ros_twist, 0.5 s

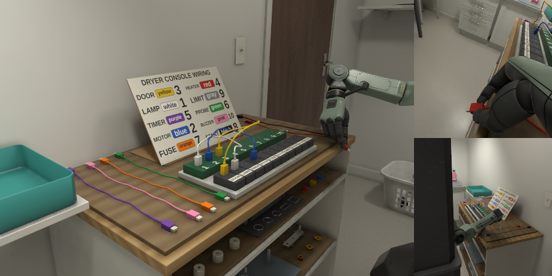R 362 -396 866, -1 31 -95, 100 2 -1, 2, tips 19 41 148, 23 71 150, 8 53 77, -13 50 69. Base. Camera 1537 -23 1267, -72 -62 -32, -65 76 0

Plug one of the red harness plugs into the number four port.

twist: {linear: {x: 0.005, y: 0.044, z: 0.151}, angular: {x: -0.35, y: -0.33, z: -0.19}}
gripper: {position: 0.000}
thumb: {thumb_x: 0.003, thumb_y: 0.000, thumb_z: -0.001}
index: {index_x: 0.000, index_y: 0.000, index_z: 0.000}
middle: {middle_x: 0.000, middle_y: 0.000, middle_z: 0.000}
ring: {ring_x: 0.000, ring_y: 0.000, ring_z: 0.000}
cmd_vel: {linear: {x: 0.000, y: 0.000}, angular: {z: 0.000}}
